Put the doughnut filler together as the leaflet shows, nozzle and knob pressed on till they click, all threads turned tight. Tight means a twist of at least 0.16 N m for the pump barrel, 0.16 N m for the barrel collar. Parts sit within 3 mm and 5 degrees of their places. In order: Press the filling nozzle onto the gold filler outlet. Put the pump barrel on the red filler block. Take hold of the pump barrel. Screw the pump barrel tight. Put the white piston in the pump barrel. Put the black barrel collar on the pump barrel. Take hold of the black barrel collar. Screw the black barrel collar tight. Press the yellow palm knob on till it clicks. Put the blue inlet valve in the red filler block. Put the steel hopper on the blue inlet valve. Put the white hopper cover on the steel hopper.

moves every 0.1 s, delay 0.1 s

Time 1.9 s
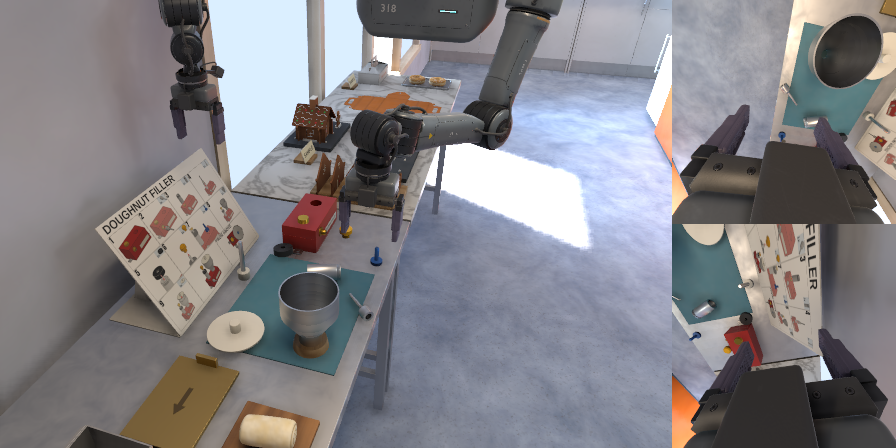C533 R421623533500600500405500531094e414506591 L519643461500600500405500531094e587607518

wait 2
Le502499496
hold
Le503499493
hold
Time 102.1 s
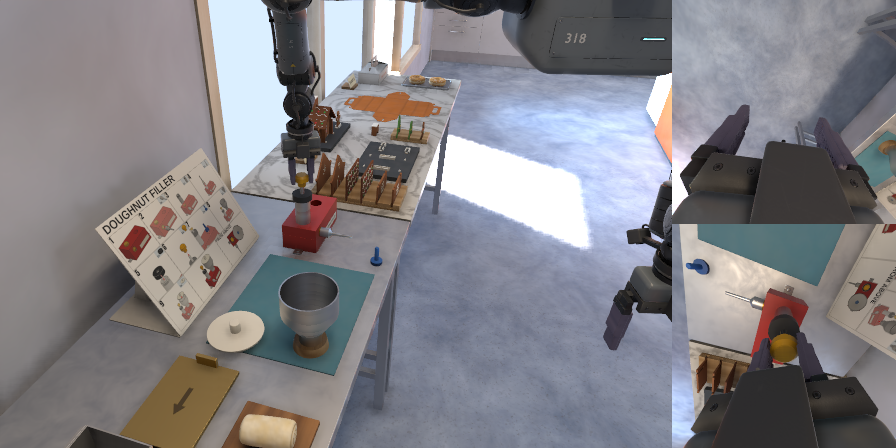C533 R480658545499600501402499479036e480530497 L620643385500600500400500505094e672606455

R504509497
R502505499500500499500
R500501500501499500514
hold
R500500501
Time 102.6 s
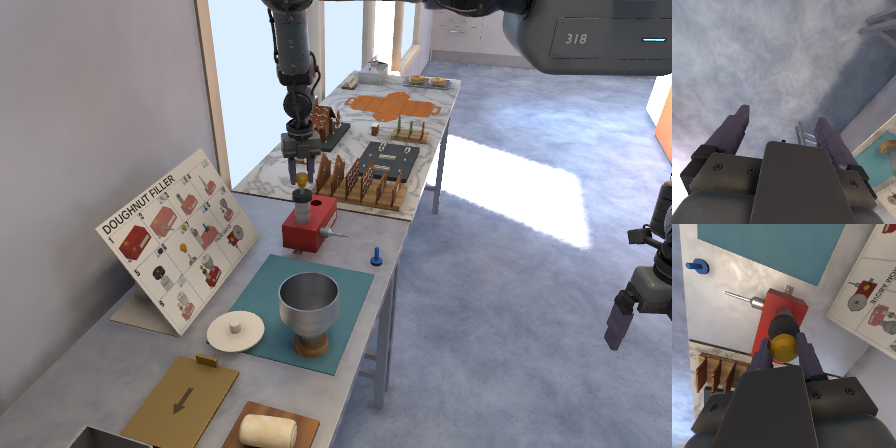C533 R480658545499600501402499479036e480530497 L620643385500600500400500505094e672607455

hold
hold
hold
hold
hold
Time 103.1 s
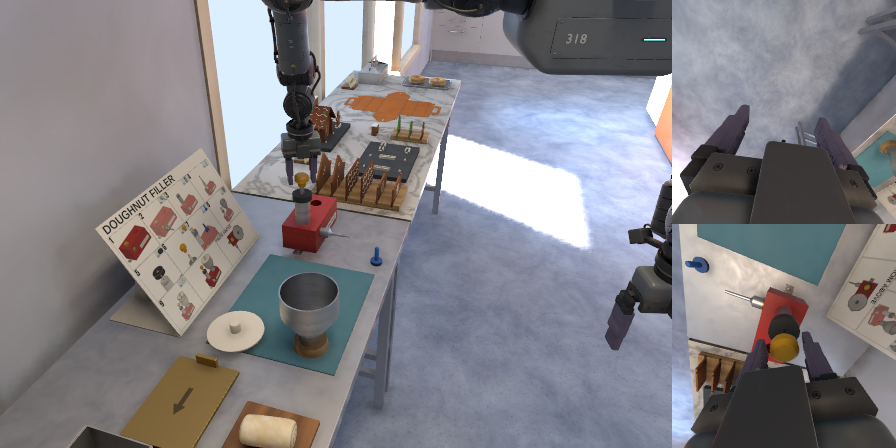C533 R480658545499600502402499479050e480530497 L620643385500600500400500505094e672607455

R500492500
R501482499
R506471496
R515469492500500500482
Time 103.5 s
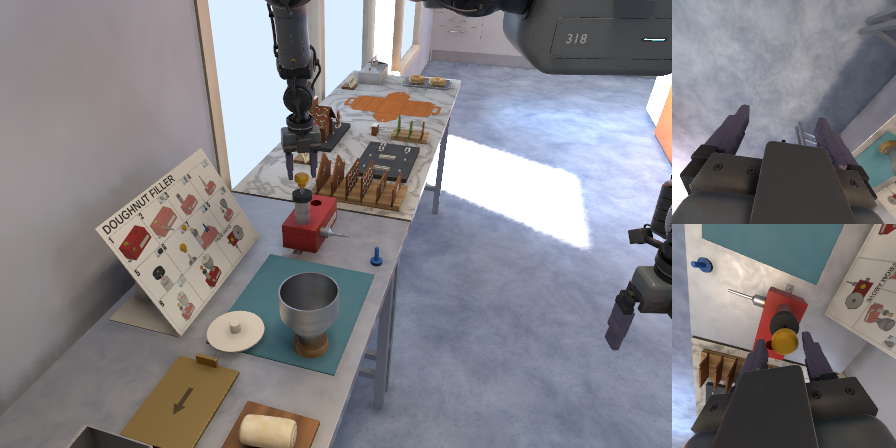C533 R482648544499600502402499479050e480525493 L620643385500600500400500505094e672606455

R531488486
R544512480
R549527477499500499500
R547532478
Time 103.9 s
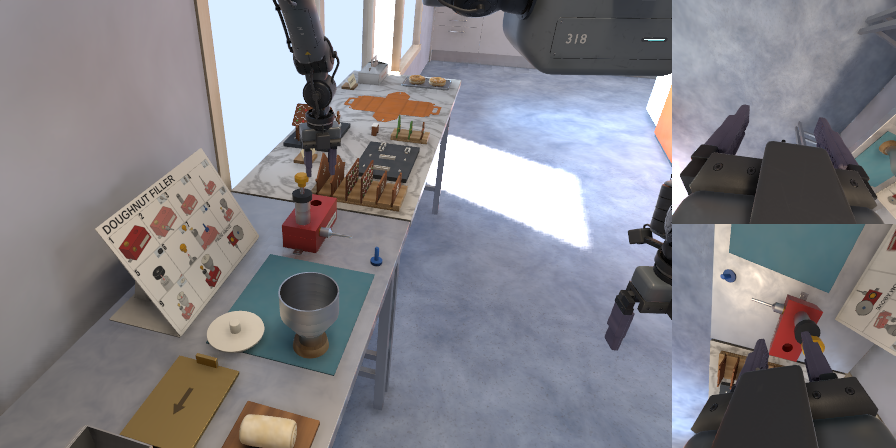C533 R498652537499600501402500479035e481524492 L620643385500600500400500505094e672607455

R545534480
R544536480
R543538480499500500500
R540540481
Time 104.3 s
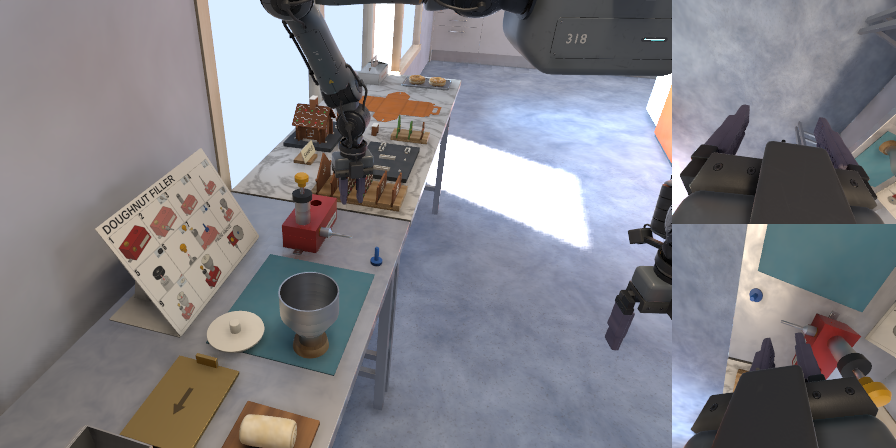C533 R517668528499600501402500479032e481537501 L620643385500600500400500505094e672606455

R534542484
R527541487
R517532493
R507521497
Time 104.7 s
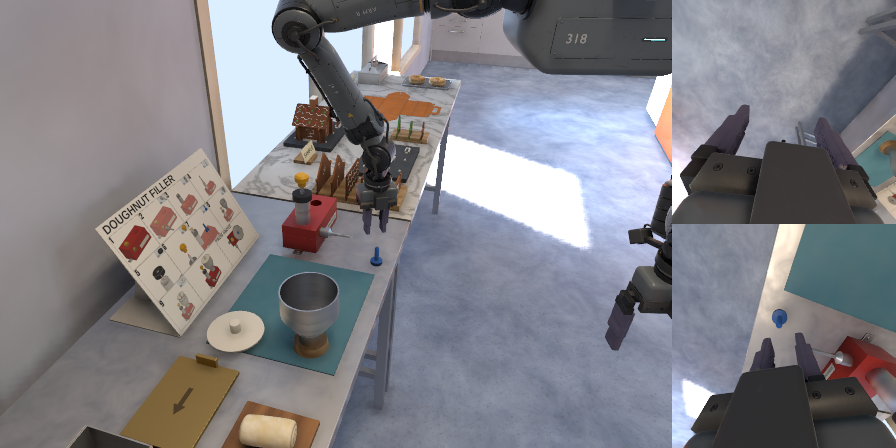C533 R529685522499600500402500479032e485553510 L620643385500600500400500505094e672606455

R501511499
hold
R500500500500500499500
hold
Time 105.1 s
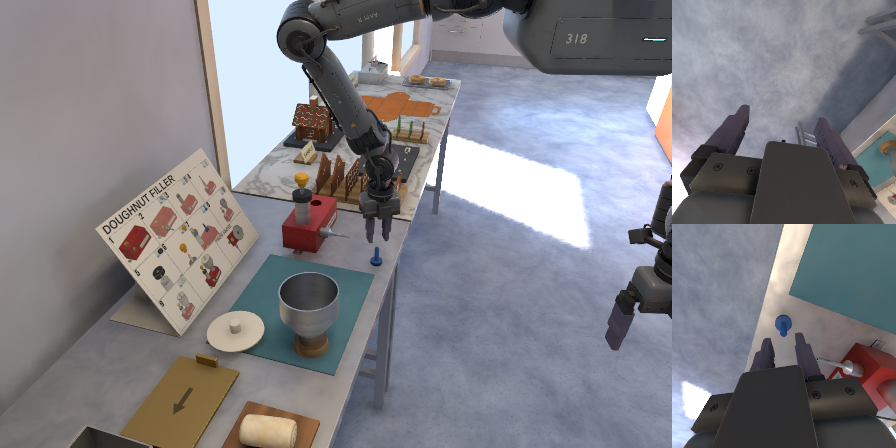C533 R530688522500600500402500479032e486555511 L620643385500600500400500505094e672606455

hold
hold
R500507501
R500515501
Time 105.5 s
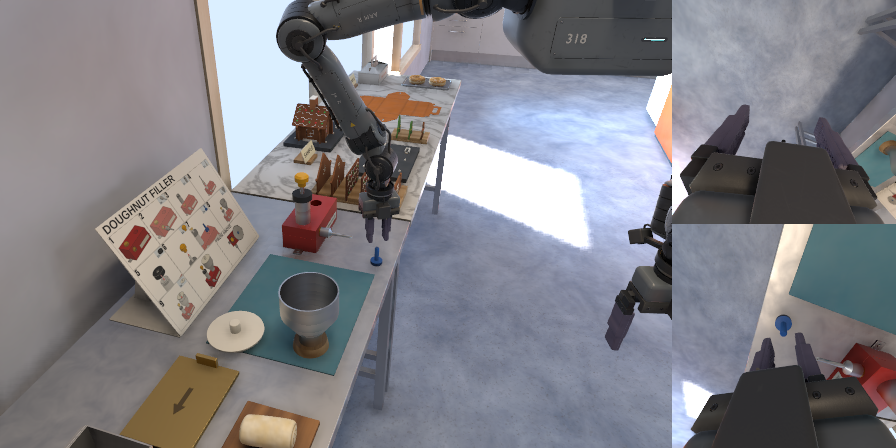C533 R529689522500600500402500479032e487556511 L620643385500600500400500505094e672606455

R501520500
R500520500
R499516500
R500511500501500500468
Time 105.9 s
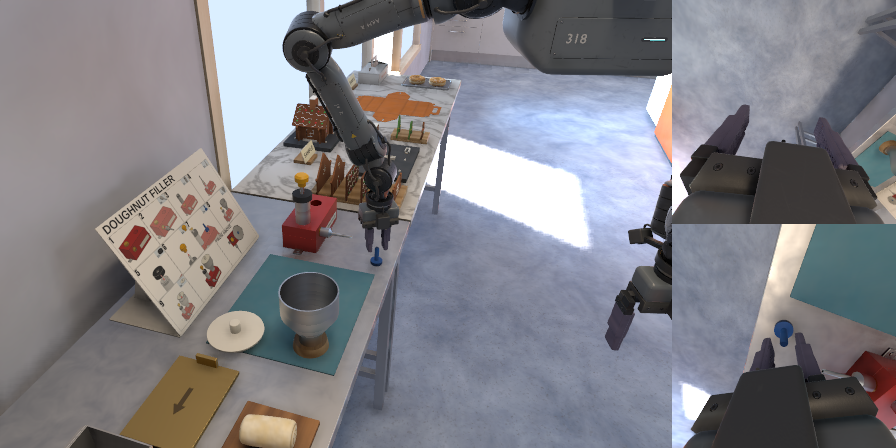C533 R529697522500600500402500479032e489562514 L620643385500600500400500505094e672606455

R501507500
hold
hold
hold
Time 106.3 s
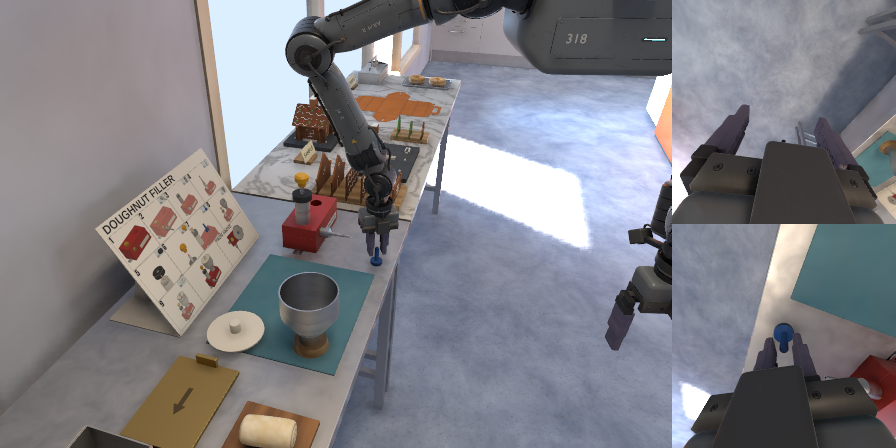C533 R530699522500600501402501479011e490563514 L620643385500600500400500505094e672606455

hold
hold
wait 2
R499493500
R499484501
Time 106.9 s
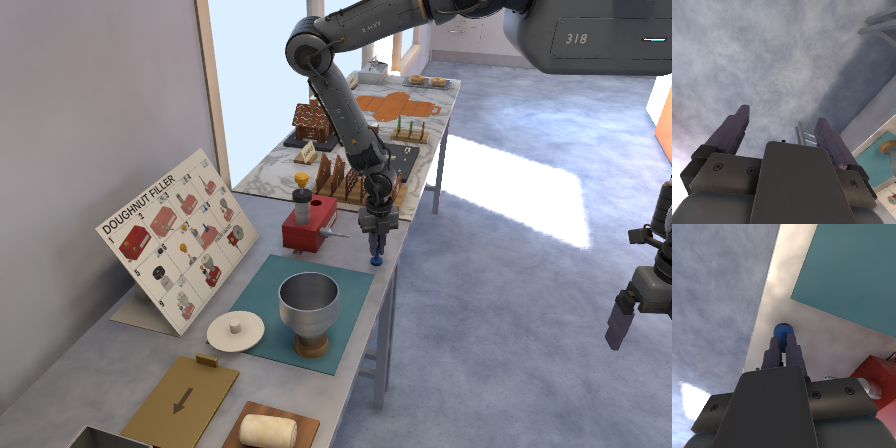C533 R530698522500600501402501479011e490562513 L620643385500600500400500505094e672607455

R495471506500498500500
R490463513500495500500
R479464522500492500500
R472470531499488500500
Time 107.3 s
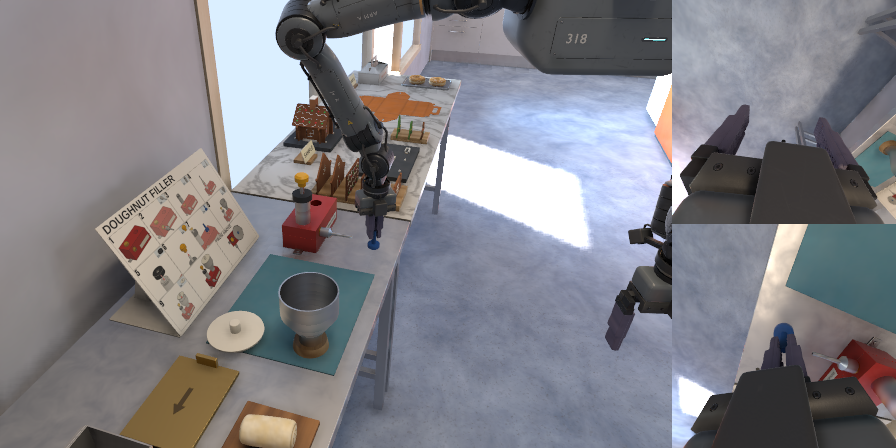C533 R525684527500600502404500472011e485550510 L620643385500600500400500505094e672606455

R467478538499486500500
R465486541500486500500
R464492542500486500500
R463494542500485501500
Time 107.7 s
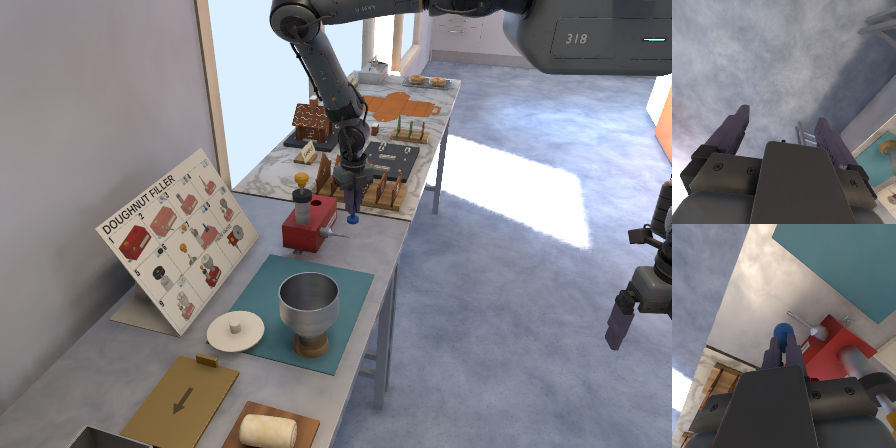C533 R510676545500600501412501452011e483545510 L620643385500600500400500505094e672607455

R463496542500485501500
R464498542500486500500
R466500540500490500500
R470501535500493500500
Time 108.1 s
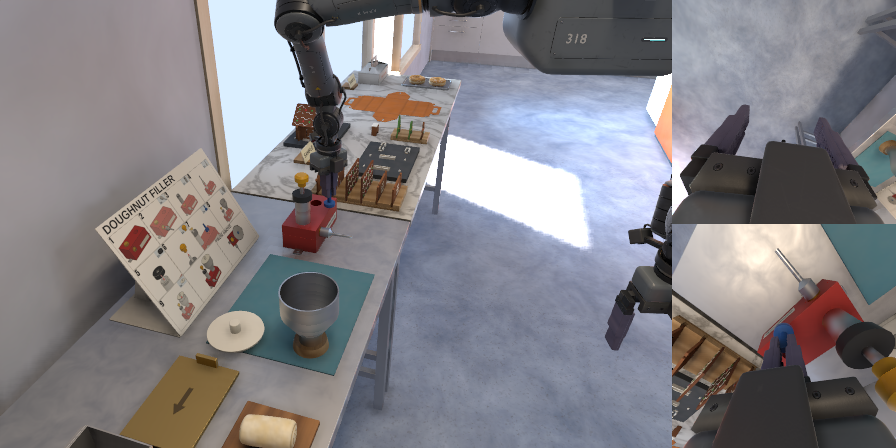C533 R494675563500600501424500435011e486548516 L620643385500600500400500505094e672606455

R479503525
R487504515501499501500
R494504507
hold
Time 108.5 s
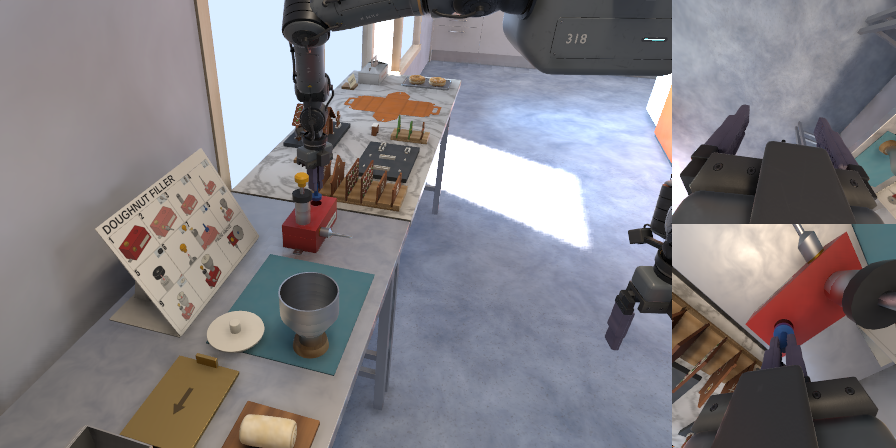C533 R487677571499600501426500433011e488551521 L620643385500600500400500505094e672606455

hold
hold
R499500500
hold
hold
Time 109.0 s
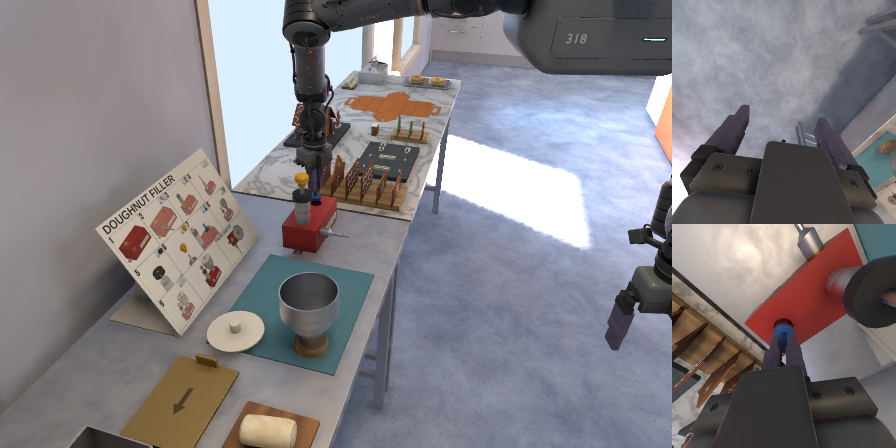C533 R487677571499600501426500433011e488551521 L620643385500600500400500505094e672606455

hold
R500504499500500501500
R501509499501500501500
R501511500501500501500
R500511500
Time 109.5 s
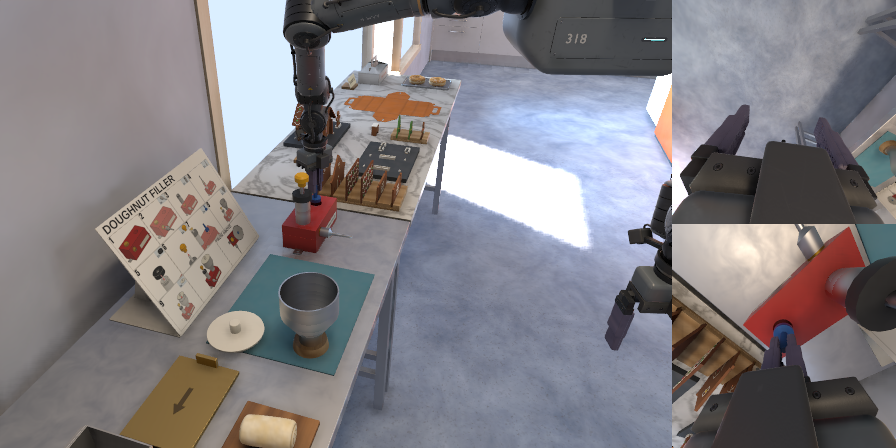C533 R487680571498600502426500433011e489553522 L620643385500600500400500505094e672607455

R500514500
R500516500e506513503
R500514500
R500511499
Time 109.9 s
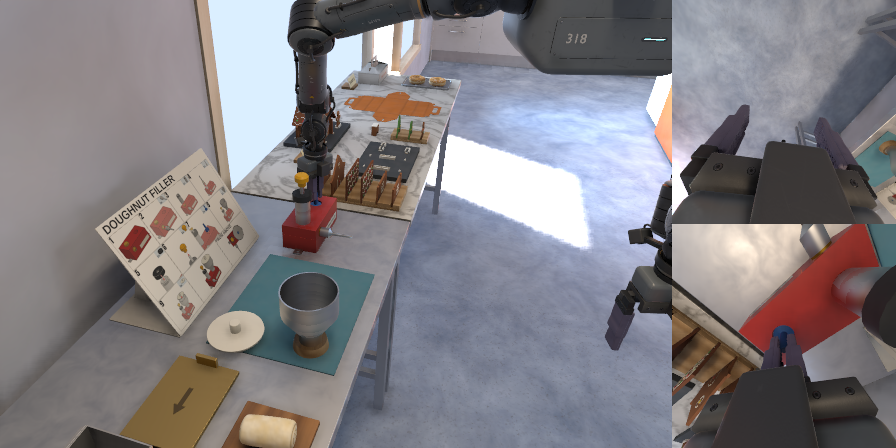C533 R487686571498600502426500433011e491558523 L620643385500600500400500505094e672606455

R500506500
hold
hold
R500500500
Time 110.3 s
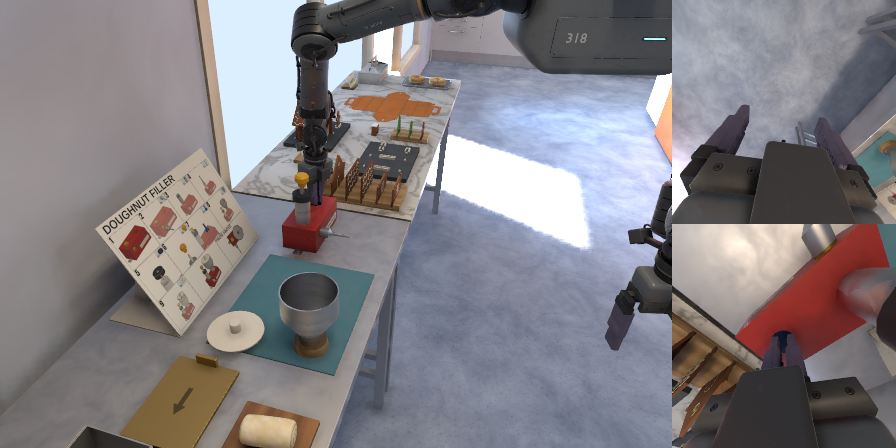C533 R487688571498600502426500433011e492559524 L620643385500600500400500505094e672606455

hold
hold
hold
R500500500500500500513
hold
R500501500
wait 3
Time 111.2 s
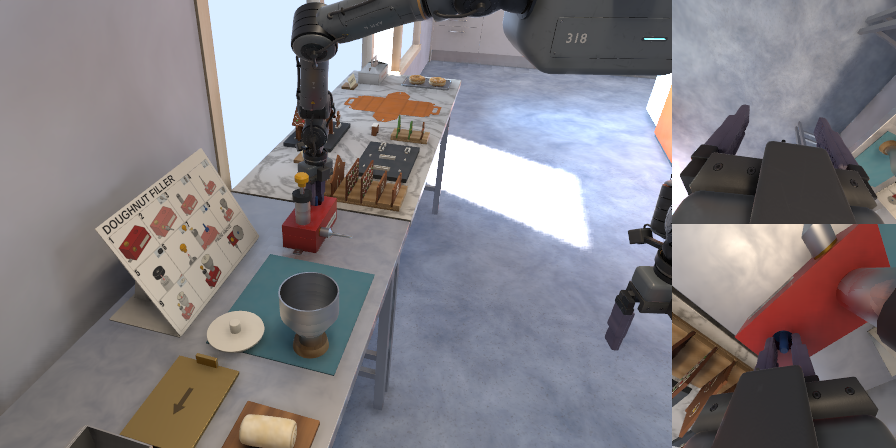C533 R487688571498600502426500433024e492559524 L620643385500600500400500505094e672606455

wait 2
R500491500
R500480499
R502466493500499500500
R507458483
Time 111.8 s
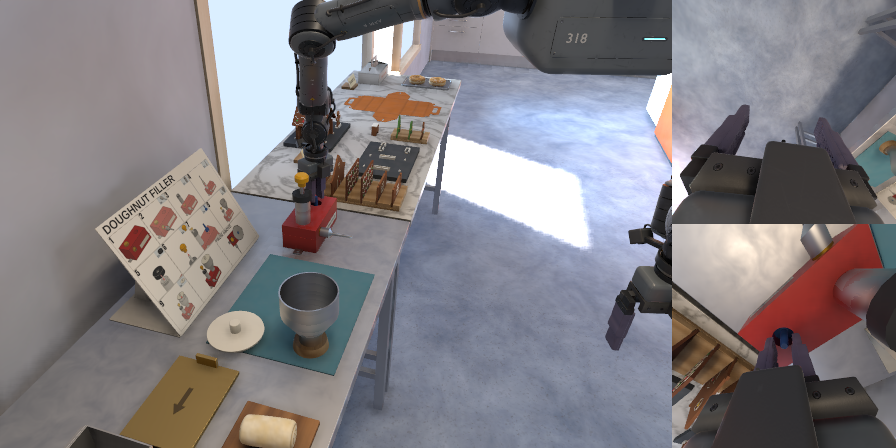C533 R488682570498600502426500433024e488552520 L620643385500600500400500505094e672606455

R514463468500497500500
R520474453500494499500
R524483445499492499500
R524488443499491499500
